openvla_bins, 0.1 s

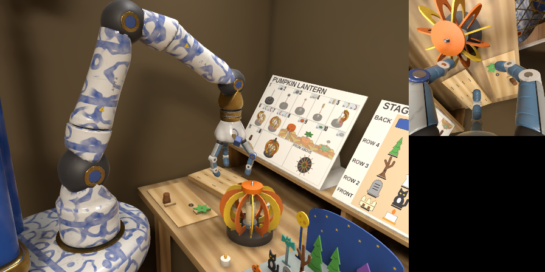R 73 94 1047, 0 95 32, -93 -11 34, 79, tips 0 -54 146, 39 23 146, -38 22 145. Base. Camera 616, 1 -95 -33

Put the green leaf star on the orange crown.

121 129 135 129 130 129 106 128 130 128 125 126 124 132 126 123 128 128 128
